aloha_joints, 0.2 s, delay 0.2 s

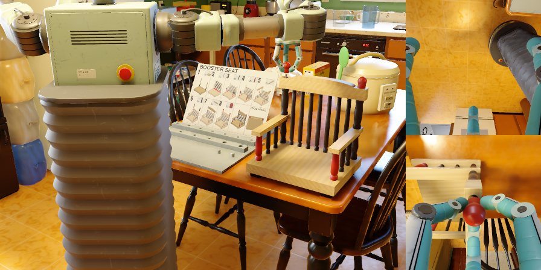R joints 102 85 -93 94 -131 122 -149, 380 -566 349, 0 0 -100, 44 -90 0, 20, tips 0 -17 146, 17 9 145, -15 9 145. L joints 115 42 -97 91 -114 123 -84, 511 253 464, 0 0 -100, 0 -100 0, 142, tips 0 82 147, 71 -41 147, -71 -41 147. Torso joints 468. Base. Camera -1219 -295 712, 93 2 -36, 2 -100 -2
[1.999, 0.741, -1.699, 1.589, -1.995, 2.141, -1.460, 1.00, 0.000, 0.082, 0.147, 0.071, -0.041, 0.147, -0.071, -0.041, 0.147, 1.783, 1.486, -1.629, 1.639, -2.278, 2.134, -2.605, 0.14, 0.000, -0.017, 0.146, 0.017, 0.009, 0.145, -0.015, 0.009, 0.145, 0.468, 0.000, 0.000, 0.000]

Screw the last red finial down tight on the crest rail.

[1.999, 0.742, -1.699, 1.589, -1.995, 2.141, -1.460, 1.00, 0.000, 0.082, 0.147, 0.071, -0.041, 0.147, -0.071, -0.041, 0.147, 1.774, 1.495, -1.630, 1.652, -2.270, 2.118, -2.591, 0.03, 0.000, -0.002, 0.139, -0.001, -0.001, 0.136, 0.002, -0.002, 0.135, 0.468, 0.000, 0.000, 0.000]
